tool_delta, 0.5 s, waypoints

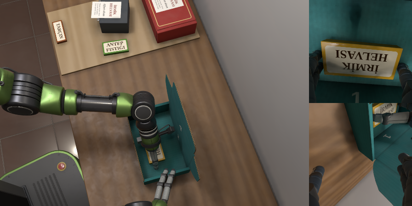R 52 1097 112, 36 71 60, -11 -61 78, 126, tips 0 -75 145, 12 74 147, -12 74 147. L -15 1189 287, 0 100 0, 27 0 -96, 126, tips 0 75 145, 12 -74 146, -12 -74 146. Base. Camera 1208, 0 94 35, 100 0 0

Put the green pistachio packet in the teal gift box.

R500500500500500500500t500499501i500500500m500500500 L498495450500501501500t500500500i500500500m500500500 B500500501
